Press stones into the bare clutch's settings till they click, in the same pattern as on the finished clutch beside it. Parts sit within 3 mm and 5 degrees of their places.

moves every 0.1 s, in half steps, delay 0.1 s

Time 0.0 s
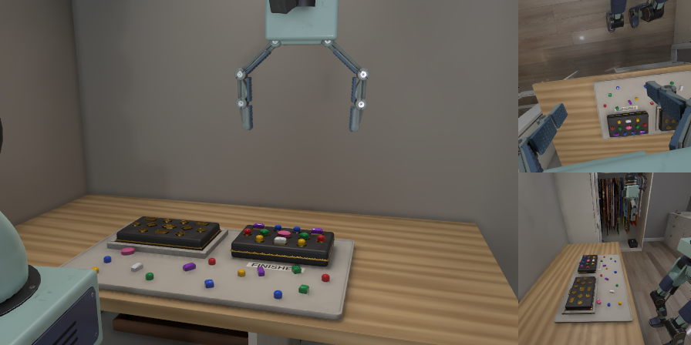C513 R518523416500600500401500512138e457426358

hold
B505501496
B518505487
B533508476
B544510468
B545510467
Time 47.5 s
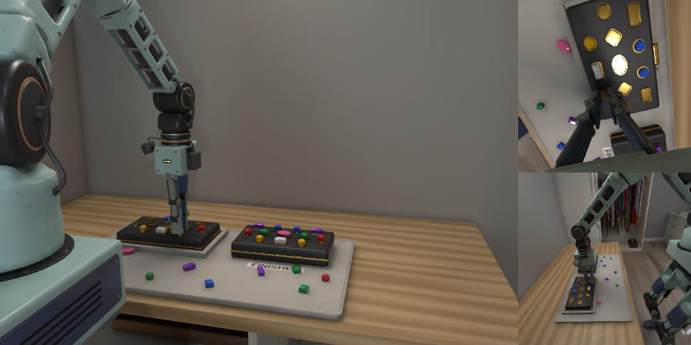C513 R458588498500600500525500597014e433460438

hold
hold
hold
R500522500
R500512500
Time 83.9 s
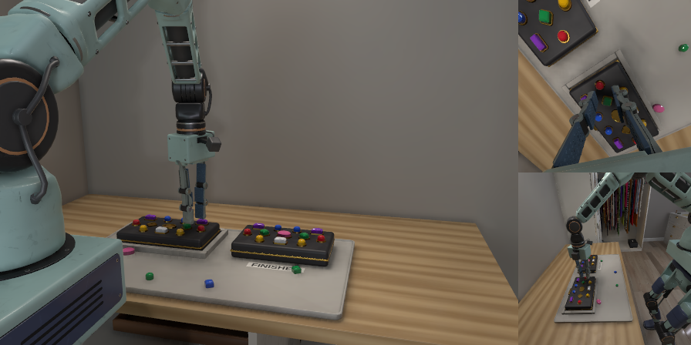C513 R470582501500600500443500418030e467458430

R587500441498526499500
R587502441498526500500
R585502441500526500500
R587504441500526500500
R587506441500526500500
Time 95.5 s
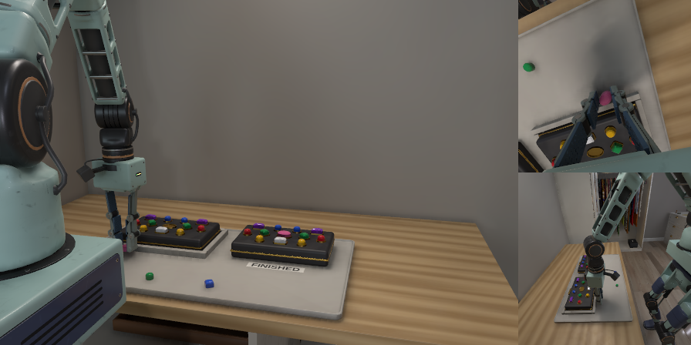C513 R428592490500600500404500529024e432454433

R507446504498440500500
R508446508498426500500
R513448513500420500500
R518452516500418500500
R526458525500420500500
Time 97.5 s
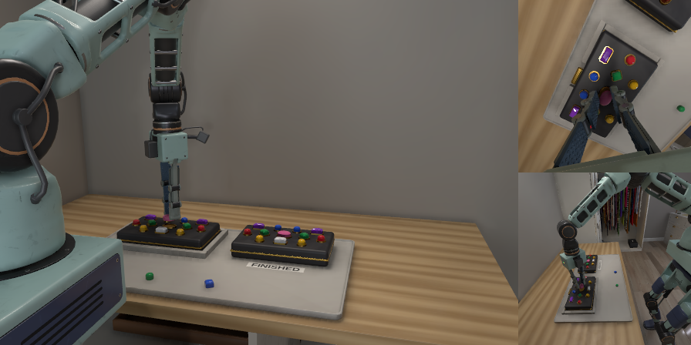C513 R450583512500600500551500414024e464467437

R498502500
R499510502
R501520504
R500522502
R500518500
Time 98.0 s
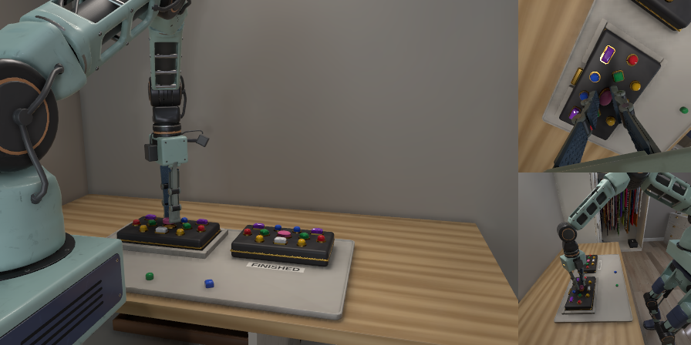C513 R450586512500600500551500414024e464470438

R500516500500498500500
R500518500
R500528500
R502538500
R502540500
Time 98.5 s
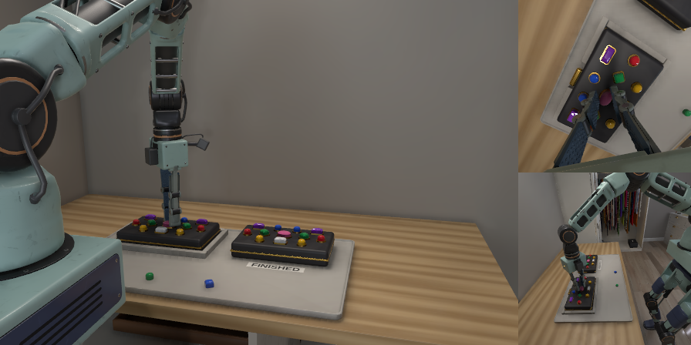C513 R450587512500600500551500414024e464471439

hold
hold
R500524500
R500514500
R500504498
R500498498
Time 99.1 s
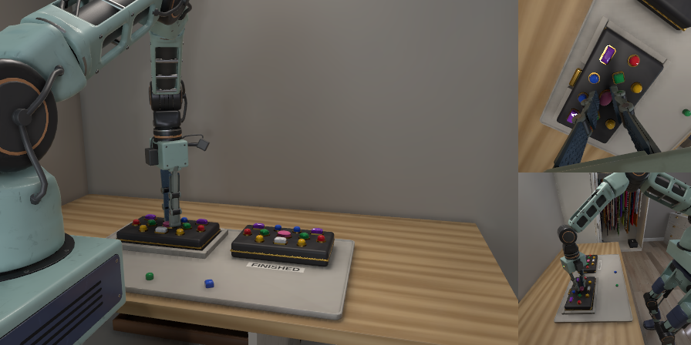C513 R450587512500600500551500414024e464470439

hold
R500498500
hold
hold
R500498500500500500510
hold
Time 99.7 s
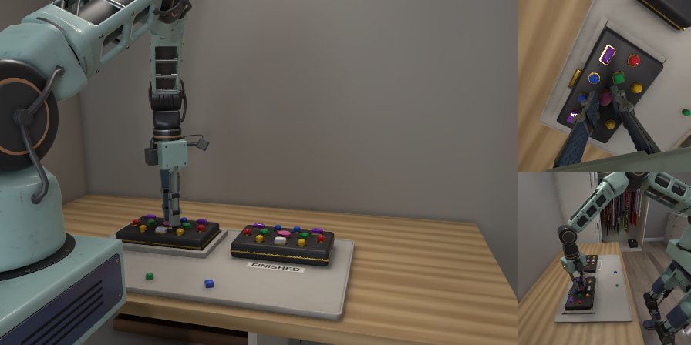C513 R450587512500600500551500414024e464470439

hold
hold
hold
hold
R500480500
R500458498500500500511
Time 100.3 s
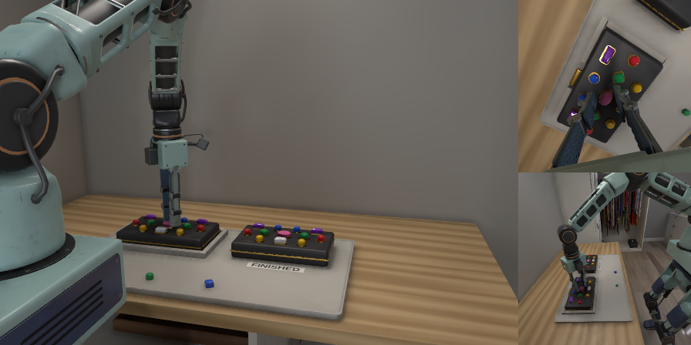C513 R450587512500600499551499414034e464469438

R499432488
R496418474500500500526e507446459
R493412452
R493422432
R490436414
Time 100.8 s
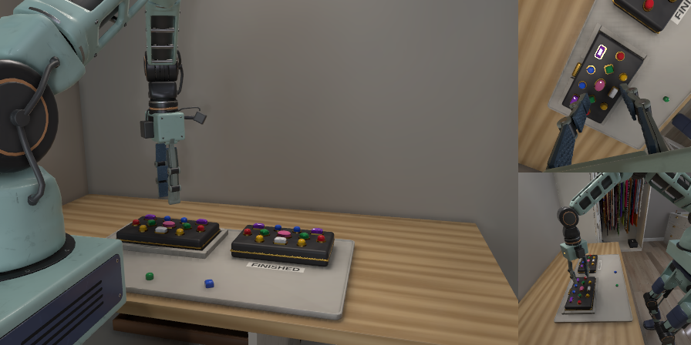C513 R450567505500600500551500414060e465453426

R488452402
R487470400
R487482409
R490492428
R495498452
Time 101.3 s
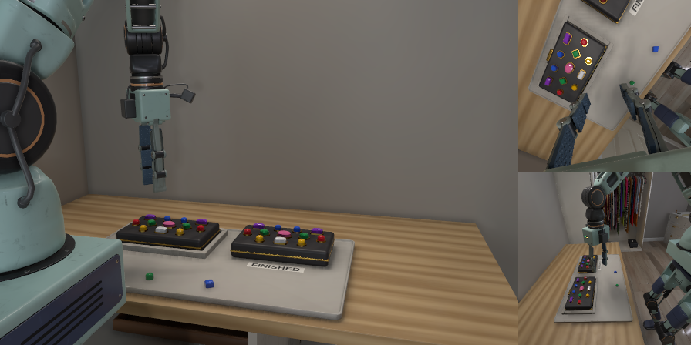C513 R447557480501600501551500414060e462437407

R497502476
hold
hold
hold
hold
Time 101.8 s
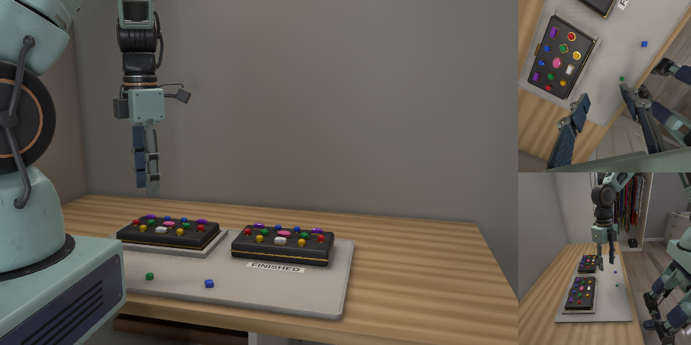C513 R446557475500600500551500414060e461436405

hold
hold
hold
hold
hold
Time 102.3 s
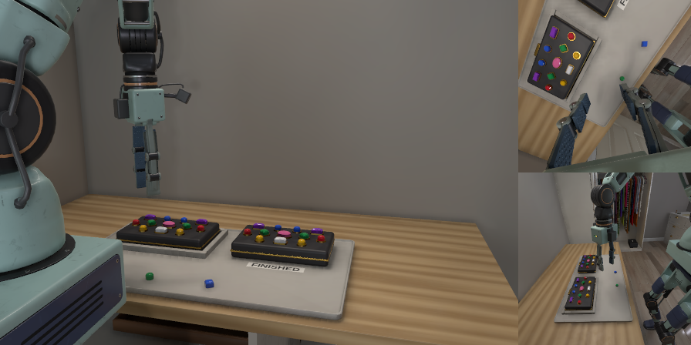C513 R446557475500600500551500414060e461436405

hold
hold
hold
hold
hold
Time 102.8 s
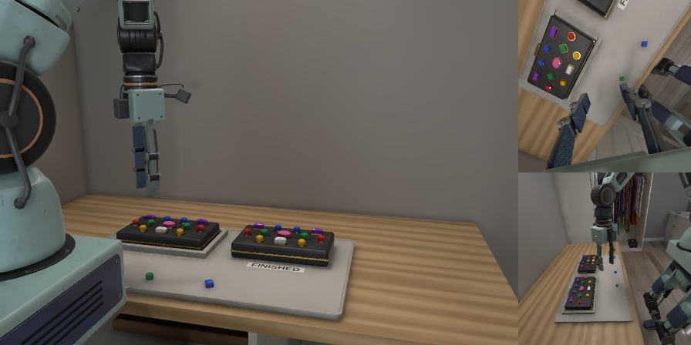C513 R446557475500600500551500414060e461436405

done
